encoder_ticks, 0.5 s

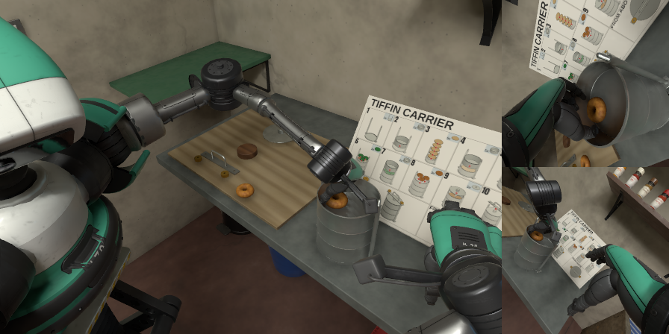R joints 84 7 -37 48 88 -75 -50, 651 38 277, 8 38 -92, 20 90 39, 96, tips 15 -12 123, 21 106 124, 4 106 125, -13 107 122, -28 104 102. L joints 108 47 -106 97 59 -106 85, 527 315 150, -30 30 -91, -69 -73 -1, 39, tips 15 -10 124, 15 -83 126, 7 -43 74, -10 -40 66, -21 -39 59. Torso joints 236. Base. Camera 483 -313 706, -19 78 -60, 98 16 -10
2999,2125,1630,2595,3046,1193,1477,96,15,-12,123,21,106,124,4,106,125,-13,107,122,-28,104,102,3273,2578,841,3148,2722,847,3012,39,15,-10,124,15,-83,126,7,-43,74,-10,-40,66,-21,-39,59,236,0,0,2048

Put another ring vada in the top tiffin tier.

3000,2125,1629,2601,3045,1194,1483,96,15,-12,123,21,106,124,4,106,125,-13,107,122,-28,104,102,3402,2671,843,3201,2774,840,2928,47,15,-4,124,15,-89,126,7,-43,75,-10,-40,65,-21,-39,59,235,0,0,2048
